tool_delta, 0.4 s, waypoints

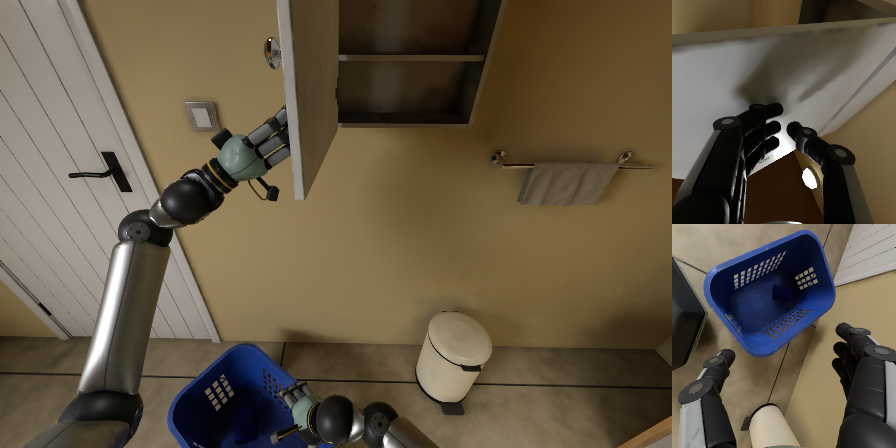R -93 784 276, -41 86 30, -39 -46 80, 116, tips 0 -68 145, 23 66 147, 0 66 147, -23 66 147. L -72 125 493, 78 -50 38, -41 6 91, 6, tips 0 12 145, 23 -10 146, 0 -11 147, -23 -11 147. Camera 1409, 0 58 82, 100 0 0

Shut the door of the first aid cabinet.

R500500500500500500501t500499500i500501500m500500500r500500500 L545458573503522498501t500500500i500499500m500500500r500500500
